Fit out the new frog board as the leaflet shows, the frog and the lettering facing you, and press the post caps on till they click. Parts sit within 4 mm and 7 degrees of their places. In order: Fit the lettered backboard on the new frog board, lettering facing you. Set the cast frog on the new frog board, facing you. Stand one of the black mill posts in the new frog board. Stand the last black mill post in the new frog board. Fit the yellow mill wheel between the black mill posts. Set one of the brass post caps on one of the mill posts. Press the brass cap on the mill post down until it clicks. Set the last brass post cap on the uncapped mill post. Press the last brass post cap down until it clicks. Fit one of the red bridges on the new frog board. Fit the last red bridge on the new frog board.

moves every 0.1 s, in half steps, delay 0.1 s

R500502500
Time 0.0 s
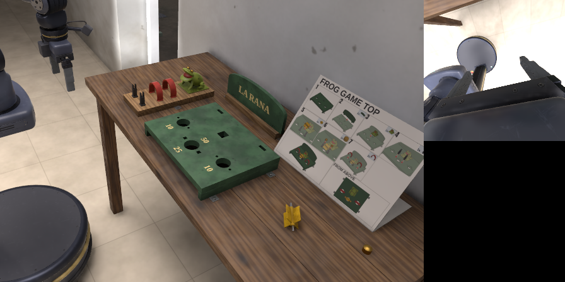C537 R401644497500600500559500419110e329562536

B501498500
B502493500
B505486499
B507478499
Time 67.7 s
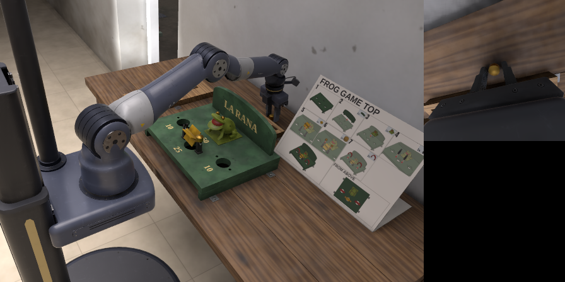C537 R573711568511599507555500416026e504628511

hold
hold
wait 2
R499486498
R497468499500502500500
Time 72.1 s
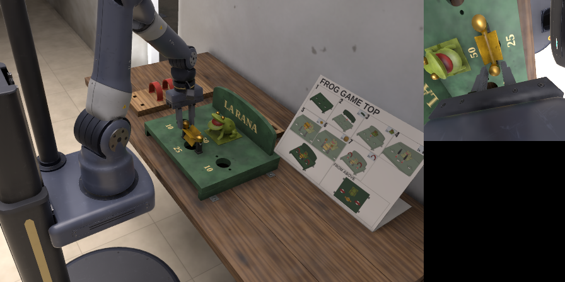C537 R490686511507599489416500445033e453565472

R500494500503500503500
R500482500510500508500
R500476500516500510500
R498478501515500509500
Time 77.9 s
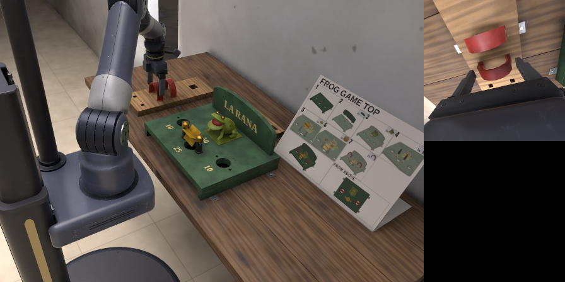C537 R457700587500600499555499417092e447591519

R501528497503500501460
R501508497500500500460
R500502500500500500460
R500500500500500500490
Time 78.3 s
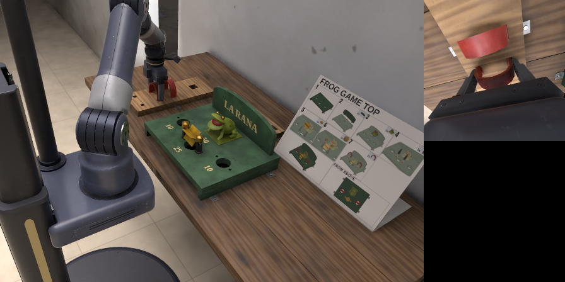C537 R456703587500600500555500417077e447592520

R501500497500500500490
R501496497500500500490
R499468498
R502438495
R509418472
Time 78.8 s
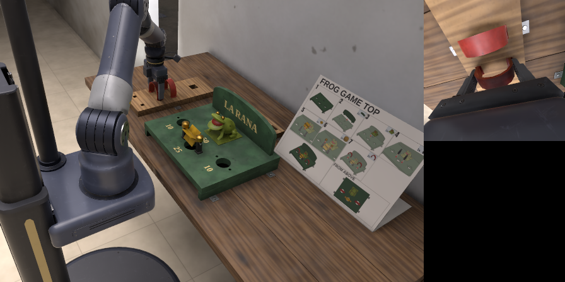C537 R456698587500600500555500417077e447589517

R520416443
R529420414
R537436397
R545446387
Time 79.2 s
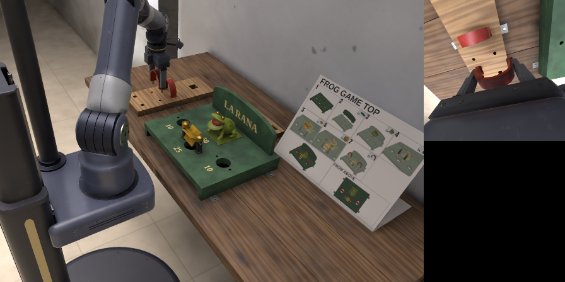C537 R461681573500600500555500417077e448575500

R550456387
R556462387
R560466385
R560472387
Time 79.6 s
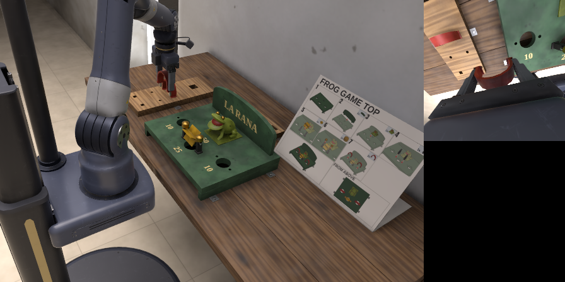C537 R472671549499600501555501417077e448566479

R563476388
R569482387
R574486387
R574492393
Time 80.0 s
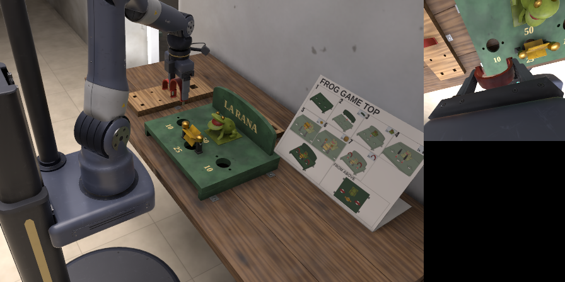C537 R488666522499600501555501417077e446562463

R578498392
R580508395
R581516399
R584530405
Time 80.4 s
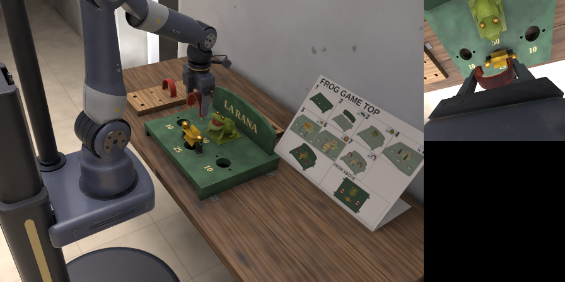C537 R502666502499600501555501417077e446562458

R583546412
R574570427
R558586445
R535582466
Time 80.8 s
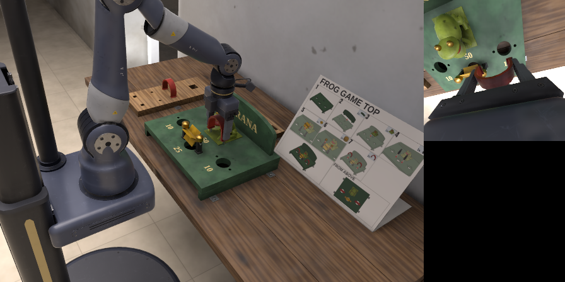C537 R520680483499600500555501417077e461565461

R514562487
R504534498
hold
hold
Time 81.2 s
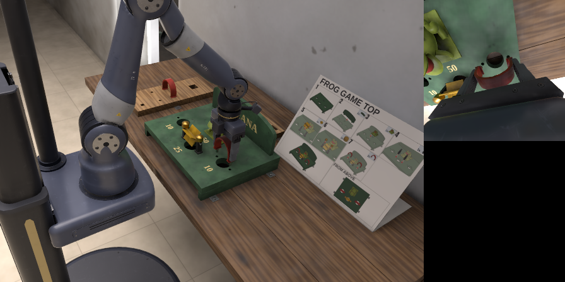C537 R521688481500600500555500417077e467567463

hold
hold
hold
R500504500
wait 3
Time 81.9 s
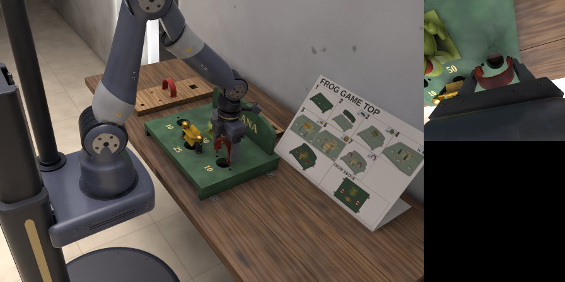C537 R521688481500600500555500417077e468567463

R499508498
R500516496
R501518497500502500500
R500516500
R500516500
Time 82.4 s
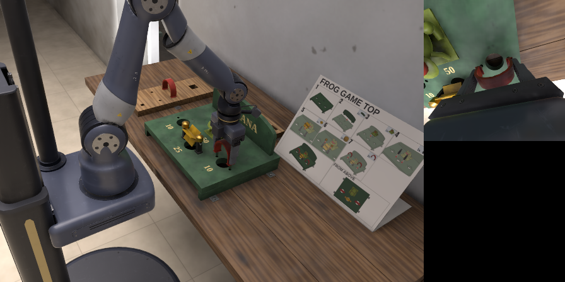C537 R521691481500600500555500416077e470568464

R499518498
R500522500
R500522500
R500514500
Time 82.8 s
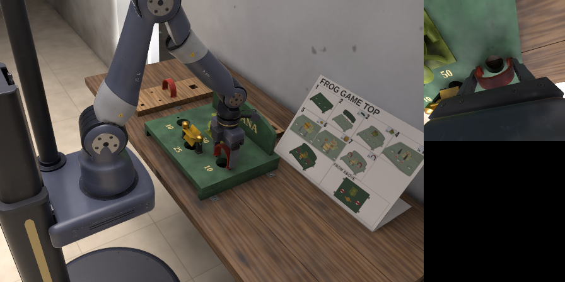C537 R521696481500600500555500416077e474569465

hold
hold
R500504500500500500511
hold
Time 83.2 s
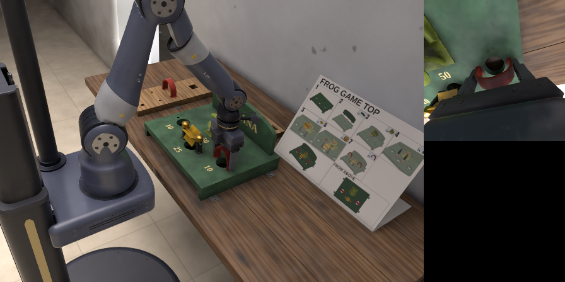C537 R521696481500600500555500416080e474569465

hold
hold
R499488498500500500506
R499464498
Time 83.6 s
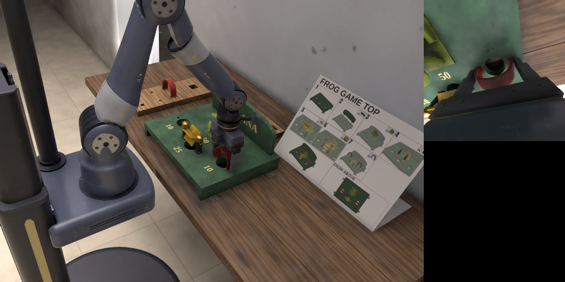C537 R521695481500600500555500416094e473569465

R495434504
R487410515
R471402533
R453408557
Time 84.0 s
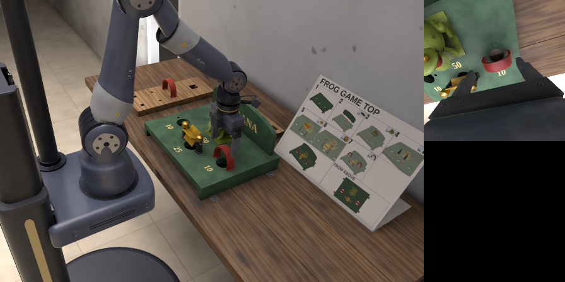C537 R518678485500600500555500416094e458564461

R440426580500500500504
R433448594
R429468605
R433484608
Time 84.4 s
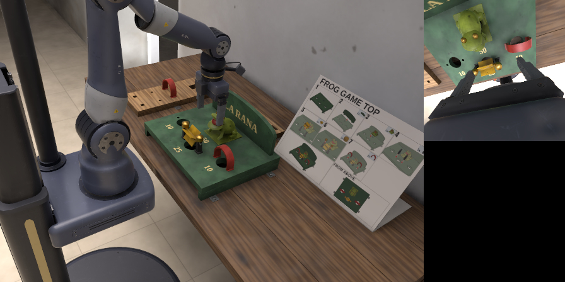C537 R503664507501600499555499416098e447562459

R434496611
R438504614
R438510619
R441516617
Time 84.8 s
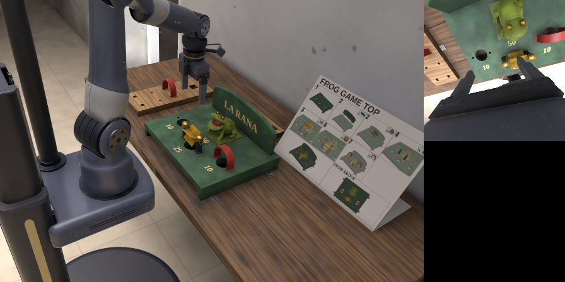C537 R492664528501600499555499416098e449563468

R443520621
R447526621
R452530621
R455534622
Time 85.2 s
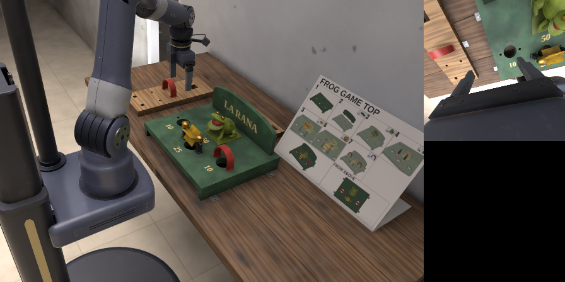C537 R480669554500600499555499416098e452569486

R458536620
R461540621
R466546619
R471550614
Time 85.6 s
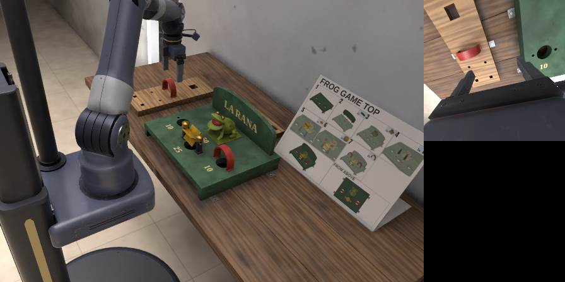C537 R472676580500600499555499416098e452580507

R479552593
R486552561
R494538529
hold
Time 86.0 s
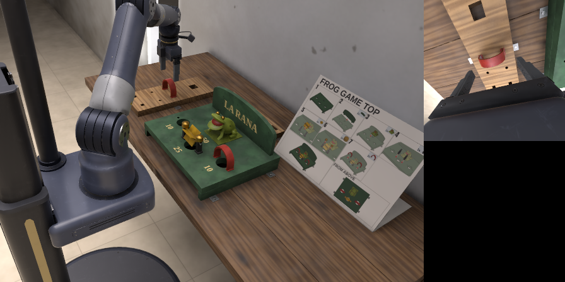C537 R469686595500600499555499416098e452592519

R501506502
hold
hold
R500524500502500499494
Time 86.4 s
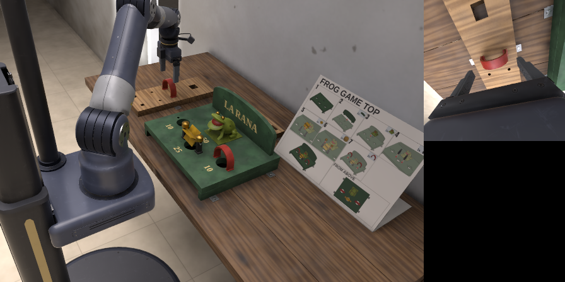C537 R469686595500600500555500416098e452592519

R501548502
R500560500
R502556499
R502554499
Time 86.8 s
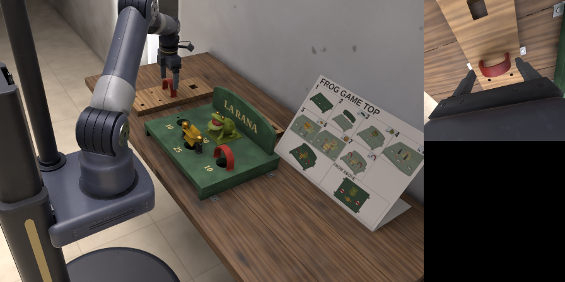C537 R469699595500600500555500416092e453596523

R502546499500498500460
R499528498500498500460
R499510498500500500460
R499502498500500500490
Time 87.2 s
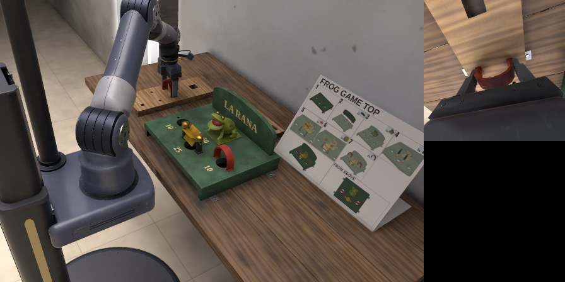C537 R469703595500600500555500417077e454599525

R499498498500500500490
R499470498500500500490
R501440493
R511432462
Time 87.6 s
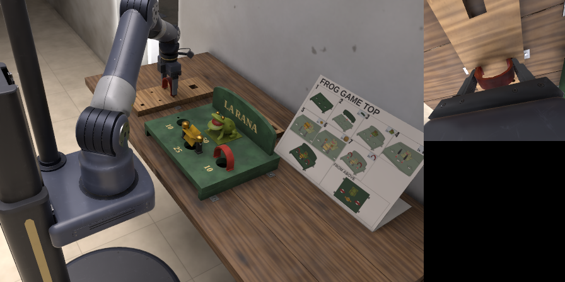C537 R469697595501600500555500417077e453596523

R523444426
R530456398
R534470386
R536478380
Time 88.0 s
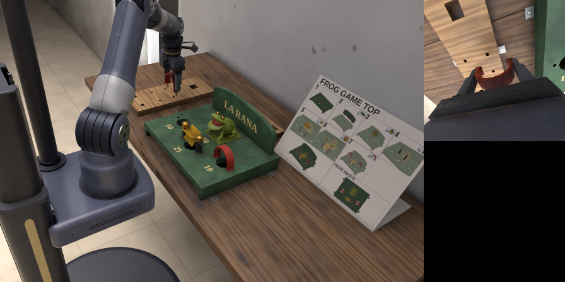C537 R476687572500600501555500417077e454581507

R535484383
R535488383
R534494381
R534500386
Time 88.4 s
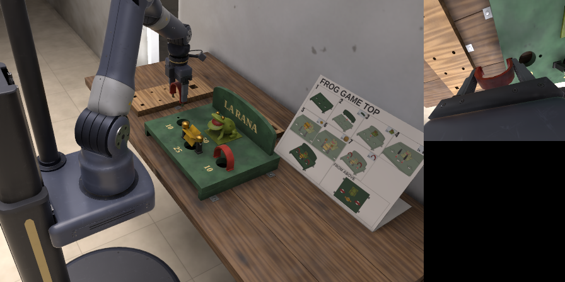C537 R482684550500600501555500417077e455571490

R531508394
R522520428
R512528459
R506522484
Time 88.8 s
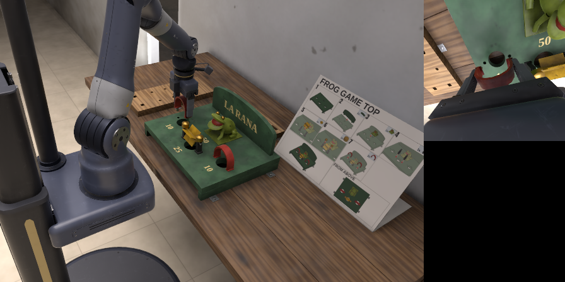C537 R487688534500600500555500417077e456568483

hold
hold
hold
R501508502
R500516504
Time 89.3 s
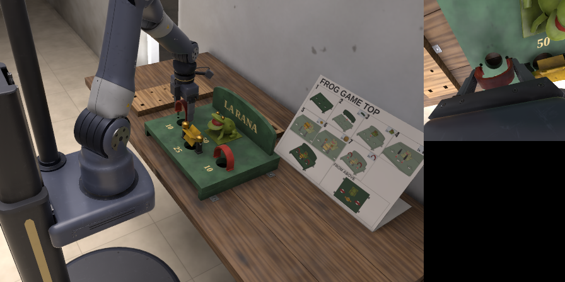C537 R487689533500600500555500417077e457569483

R500518504
R501516502
R502516499
R500518500
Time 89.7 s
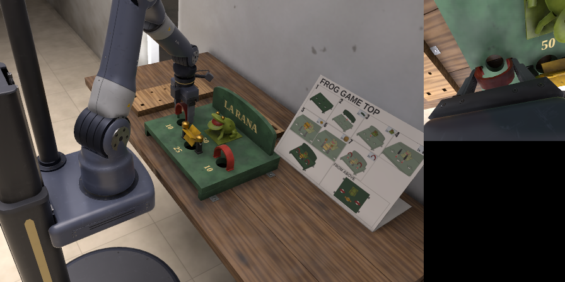C537 R487693534500600500555500417077e458570486

R500522500
R499522498
R499514498
R500506500
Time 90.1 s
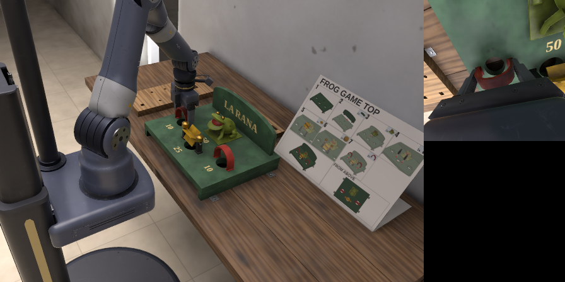C537 R487696534500600500555500417077e460571488

hold
hold
R499504498500500500511
hold
hold
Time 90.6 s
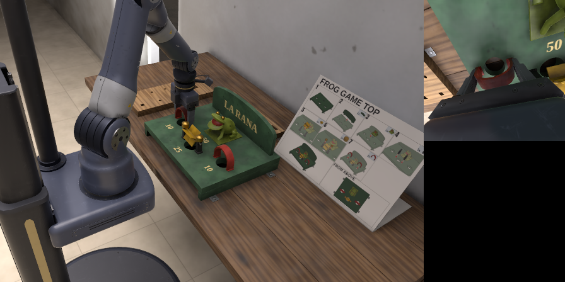C537 R487697534501600500555500417088e460572489

hold
R500484500500500500506
R500452500
R498422501
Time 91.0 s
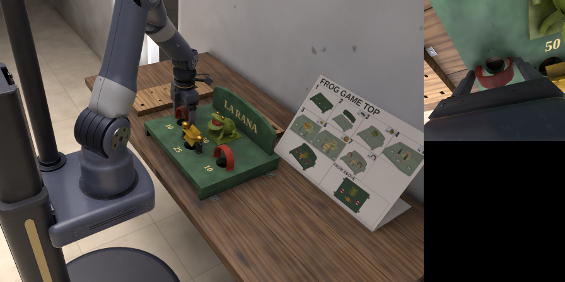C537 R487692534501600500555500417094e458570486

R494406505
R481408520
R462418542
R454438549
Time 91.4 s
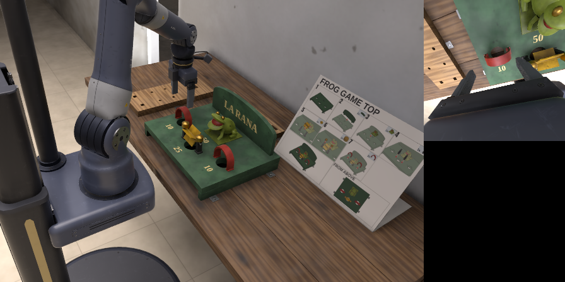C537 R483672539501600500555500417094e451565476

R458456543
R474476525
R489492509
R498500501
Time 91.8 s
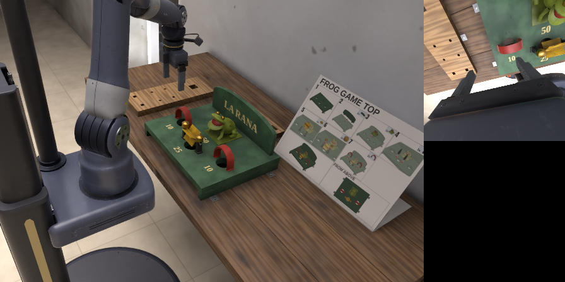C537 R477666545501600500555499417094e448565477

hold
hold
hold
hold
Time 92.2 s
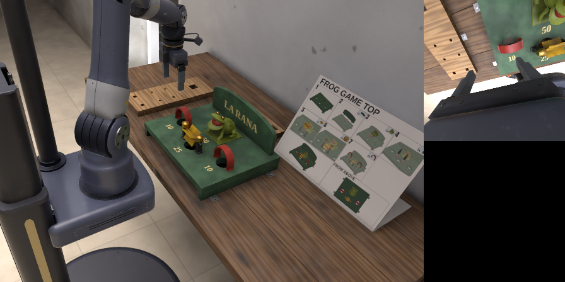C537 R477666545501600500555500417094e448565477

hold
hold
hold
hold
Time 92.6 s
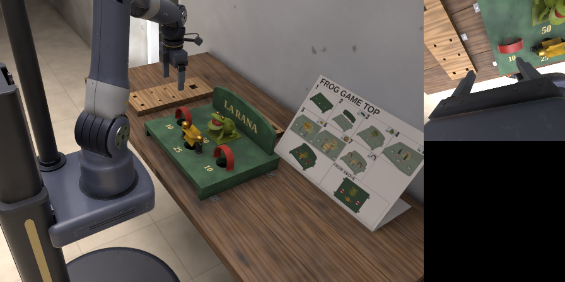C537 R477666545500600500555500417094e448565477

done
